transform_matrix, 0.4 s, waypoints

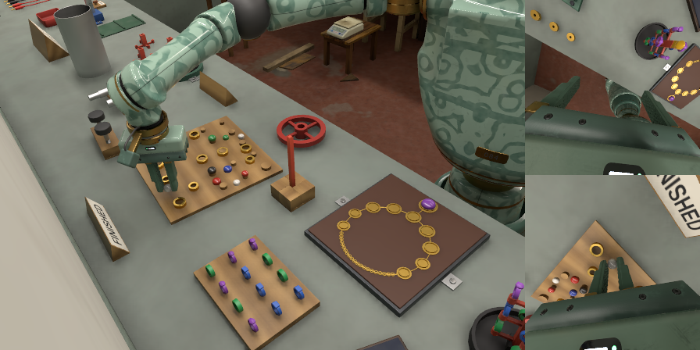R 573 -492 899, 0 0 -100, 58 -81 0, 17. L 457 242 1087, 0 0 -100, 0 -100 0, 110. Base. Camera 944 49 1450, -58 -47 -66, -57 82 -8
right matrix: 0.814 0.581 0.002 0.573 0.581 -0.814 0.000 -0.492 0.001 0.001 -1.000 0.899; gripper: 0.017
left matrix: 1.000 0.001 -0.002 0.457 0.001 -1.000 0.000 0.242 -0.002 0.000 -1.000 1.087; gripper: 0.110
base: 0.000 0.000 0.000

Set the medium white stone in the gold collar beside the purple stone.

right matrix: 0.814 0.581 0.000 0.565 0.581 -0.814 0.001 -0.343 0.000 -0.001 -1.000 0.936; gripper: 0.011
left matrix: 1.000 0.001 -0.001 0.457 0.001 -1.000 0.000 0.242 -0.001 0.000 -1.000 1.087
